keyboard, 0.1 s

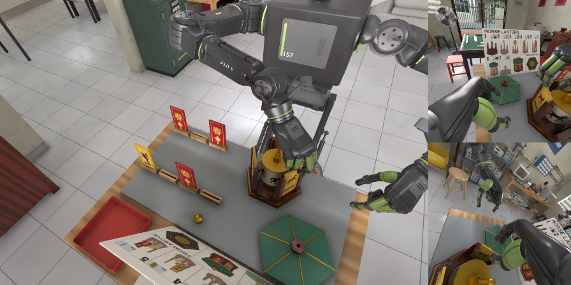R 171 535 366, 4 100 -5, 52 -7 -85, 29, tips 16 25 125, 23 69 125, 7 69 125, -10 41 65, -22 39 60. L 312 568 290, -56 76 33, 50 -1 87, 34, tips 15 -13 124, 15 -80 125, 6 -44 74, -10 -40 66, -21 -39 60. Base. Camera 732, -6 76 64, 100 8 0

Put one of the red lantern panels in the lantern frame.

R> a9 r10 w9 e2
